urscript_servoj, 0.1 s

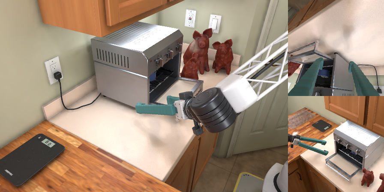R joints -55 10 111 118 -74 -63, 712 317 1047, 69 -49 -53, 58 81 0, 116. Torso joints 181. Camera 316 1033 1641, 45 -70 -56, -84 -54 0
servoj([-0.9528, 0.1800, 1.9345, 2.0617, -1.2942, -1.0927])
rq_move(100)
set_torso([0.181])

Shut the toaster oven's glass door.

servoj([-0.9885, 0.2864, 1.9304, 2.0110, -1.3764, -0.9445])
